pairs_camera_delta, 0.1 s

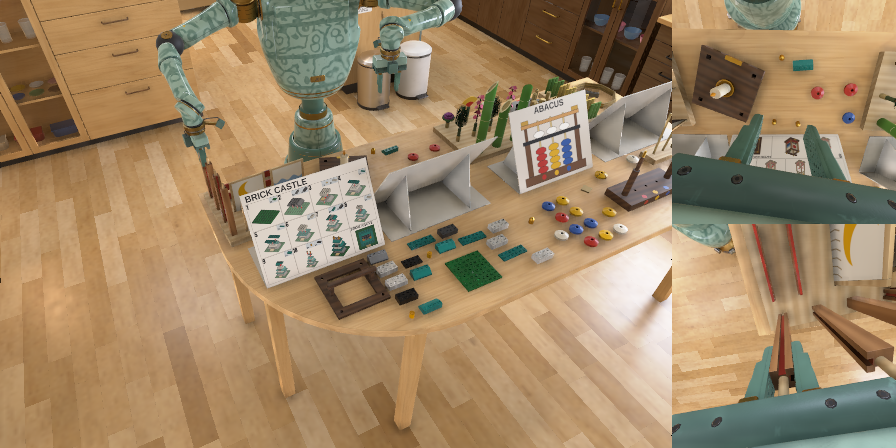R -461 -220 1726, 2 73 68, 48 59 -65, 19. L 186 -486 1779, 2 72 70, 97 -17 15, 50. Base. Camera 1209, -2 -72 -69

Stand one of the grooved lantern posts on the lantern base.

R: position x=+0 y=-8 z=-7 grip=-19 | L: position x=+0 y=+0 z=+0 | base forward=+0 left=+0 turn_left=+0.0
